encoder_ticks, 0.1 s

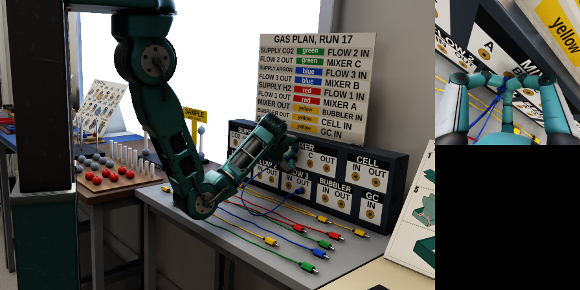R joints -13 16 117 48 -90 64, 558 226 139, 78 38 -49, 51 -84 17, 10, tips 0 -17 135, 6 3 132, -14 8 136. Torso joints 656. Base. Camera -50 -882 456, 31 93 -22, 95 -31 3
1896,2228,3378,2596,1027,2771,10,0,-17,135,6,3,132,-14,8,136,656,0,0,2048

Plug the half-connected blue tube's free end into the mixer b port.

1895,2234,3368,2595,1032,2767,0,0,-12,132,4,2,132,-5,1,130,656,0,0,2048
